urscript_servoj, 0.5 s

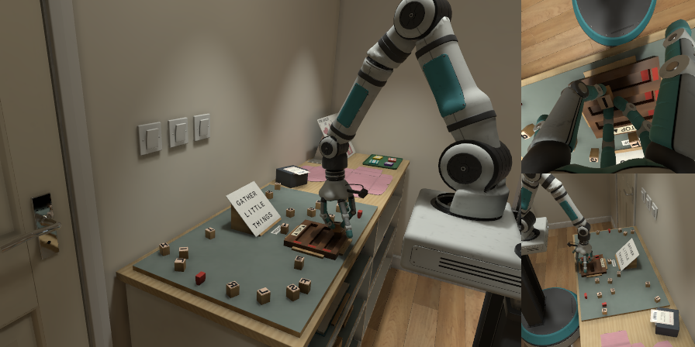R joints 21 22 131 -5 34 -34, 388 -136 86, -13 0 -99, 94 30 -13, 22, tips 0 -19 147, 106 -34 135, 10 14 146, -12 18 148, -106 -35 135. Torso joints 702. Base. Camera 122 889 566, 45 -84 -30, -88 -48 3
servoj([0.3595, 0.3894, 2.2903, -0.0883, 0.5856, -0.5914])
rq_move(220)
set_thumb([0.000, -0.019, 0.147])
set_index([0.106, -0.034, 0.135])
set_middle([0.010, 0.014, 0.146])
set_ring([-0.012, 0.018, 0.148])
set_little([-0.106, -0.035, 0.135])
set_torso([0.702])
set_base([0.000, 0.000, 0.0000])

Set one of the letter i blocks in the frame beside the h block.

servoj([0.3648, 0.4387, 2.2829, -0.0852, 0.5491, -0.6071])
rq_move(244)
set_thumb([0.000, -0.015, 0.146])
set_index([0.105, -0.034, 0.135])
set_ring([-0.010, 0.013, 0.146])
set_base([0.000, 0.000, 0.0001])
